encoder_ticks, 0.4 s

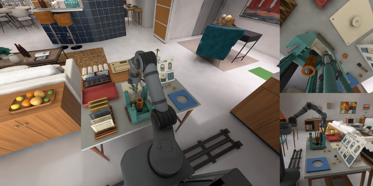R joints 24 -23 44 86 -16 59 -105, 626 -64 164, -1 0 -100, 100 -2 -1, 11. Torso joints 800. Base. Camera 12 140 853, 62 -25 -74, -37 -93 0
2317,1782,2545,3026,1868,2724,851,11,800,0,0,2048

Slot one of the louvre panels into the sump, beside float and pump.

2318,1781,2543,3031,1868,2720,852,32,800,0,0,2048
